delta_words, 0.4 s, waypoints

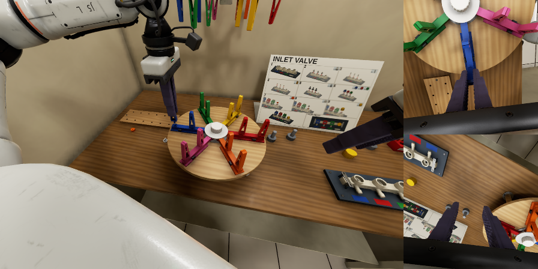R 292 209 175, 8 93 36, -99 12 -10, 50. L -95 260 359, 0 100 0, -18 0 -98, 11. Base. Head 28 46. Camera 443, 0 72 70, 100 0 0

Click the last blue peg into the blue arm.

R left 1 away 1 tipaway 0 L down 20 tipaway 0 close 11
